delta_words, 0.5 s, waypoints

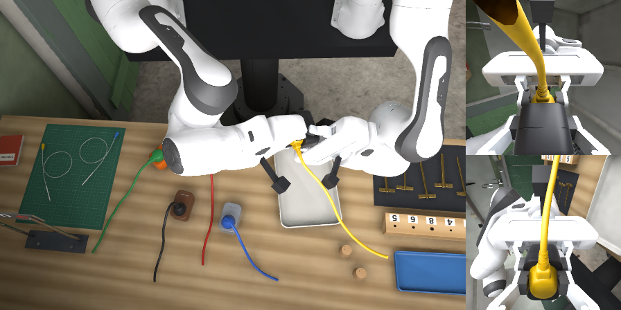R 64 777 367, 83 47 31, -50 86 2, 33. L 91 792 382, -86 -51 5, 51 -86 -2, 49. Camera 1083, -8 92 40, 100 9 0

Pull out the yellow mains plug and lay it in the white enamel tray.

R left 22 up 10 near 9 tipaway 0 close 32 L right 4 down 2 tipaway 0 close 10
